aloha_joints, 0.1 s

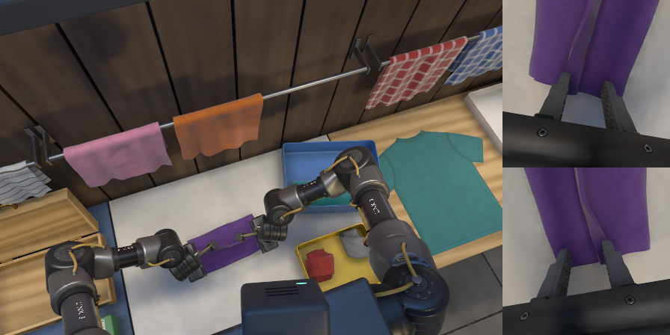R joints 61 20 -114 100 -47 -40 63, 394 -104 37, 18 14 -97, 98 8 19, 39. L joints 60 20 -113 101 -50 -44 76, 386 106 37, 20 -11 -97, -98 -8 -19, 39. Torso joints 881. Camera 110 24 1284, 39 -14 -91, -33 -94 0
[1.045, 0.344, -1.977, 1.771, -0.869, -0.761, 1.321, 0.35, 1.060, 0.356, -1.984, 1.749, -0.815, -0.698, 1.102, 0.35, 0.881]

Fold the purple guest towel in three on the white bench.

[1.048, 0.341, -1.953, 1.753, -0.921, -0.654, 1.345, 0.38, 1.069, 0.343, -1.962, 1.722, -0.891, -0.588, 1.145, 0.38, 0.881]
